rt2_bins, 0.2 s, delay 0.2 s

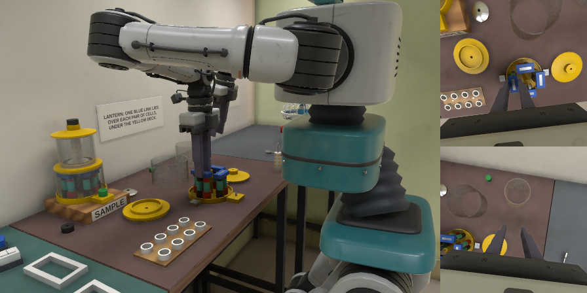R 477 -219 138, 22 0 -98, -1 -100 0, 41. L 373 38 85, 0 0 -100, 0 -100 0, 24. Base. Camera -83 740 367, 48 -84 -25, -87 -49 -2

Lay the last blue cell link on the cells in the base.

0 128 128 128 128 128 128 174 128 128 127 128 128 128 178 128 128 128
